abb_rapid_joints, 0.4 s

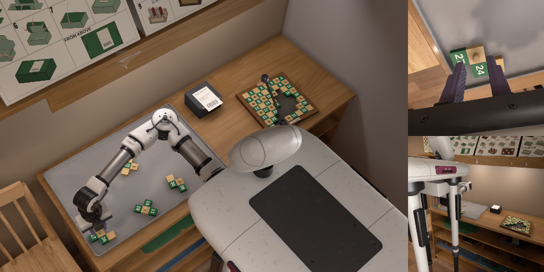R joints 2 100 -91 110 -80 86 113, 519 374 59, 0 -1 -100, -10 -99 1, 30. Torso joints 561. Base. Camera -209 531 1593, 44 -37 -82, -62 -78 3
MoveAbsJ [2.0,100.3,-91.2,110.0,-80.3,85.7,113.3], vmax, fine, tool0;
g_MoveTo 30.5;
Set_torso [561.3];
Set_base [0.0,0.0,0.0];

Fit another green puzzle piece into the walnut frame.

MoveAbsJ [2.1,99.7,-92.1,110.2,-81.3,84.9,113.3], vmax, fine, tool0;
